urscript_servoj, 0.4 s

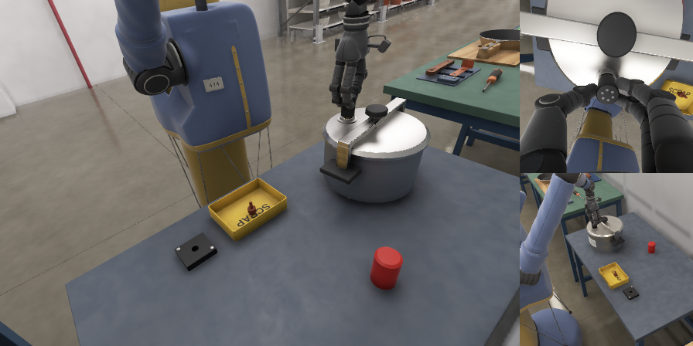R joints 147 0 -120 110 -42 44 -84, 570 179 992, 0 0 -100, 31 -95 0, 25, tips 0 -25 175, 15 23 177, -15 23 177. Torso joints 465. Base. Camera 1106 -405 1322, -72 37 -59, 52 85 -10
servoj([2.5596, 0.0054, -2.0940, 1.9218, -0.7248, 0.7605, -1.4685])
rq_move(213)
set_thumb([0.000, -0.025, 0.175])
set_index([0.015, 0.023, 0.177])
set_middle([-0.015, 0.023, 0.177])
set_torso([0.465])
set_base([0.000, 0.000, 0.0000])

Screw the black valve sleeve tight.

servoj([2.4716, 0.0429, -1.9939, 1.9073, -0.8887, 0.7278, -0.6918])
rq_move(238)
set_thumb([0.000, 0.010, 0.158])
set_index([0.015, -0.003, 0.166])
set_middle([-0.015, -0.003, 0.167])
set_base([0.000, 0.000, 0.0001])
